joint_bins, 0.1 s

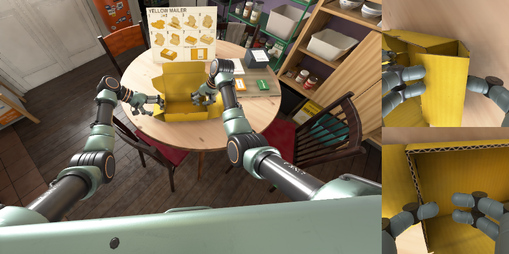R joints 41 -9 65 9 -97 -82, 637 -91 809, 12 29 -95, -1 96 29, 15, tips 0 -17 130, 12 15 130, -12 15 130. L joints 36 5 63 50 -96 -87, 607 114 814, 3 -72 -70, 4 70 -72, 46, tips 0 32 129, 12 -30 130, -12 -31 131. Torso joints 647. Base. Camera 119 -3 1395, 54 -4 -84, -8 -100 0

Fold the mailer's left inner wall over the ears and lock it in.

128 128 128 128 128 128 46 128 128 128 128 128 128 128 128 128 128 122 133 114 125 134 94 128 128 128 128 128 128 128 128 128 128 128 128 128
